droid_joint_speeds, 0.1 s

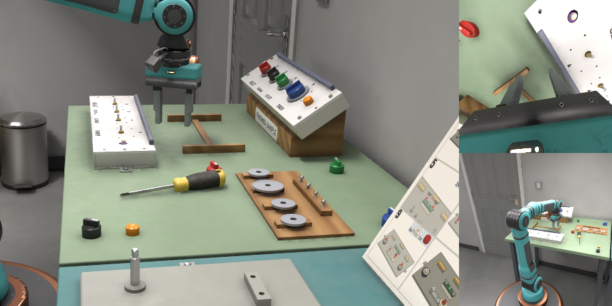R joints -10 -12 115 1 77 -75, 515 83 78, 0 1 -100, -100 8 0, 54. Base. Camera 774 -1249 448, -10 95 -31, 99 11 4

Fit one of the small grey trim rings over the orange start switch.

[0.45, 0.27, -0.24, -0.03, -0.06, 0.31, 0.51, 0.000, 0.000, 0.00]
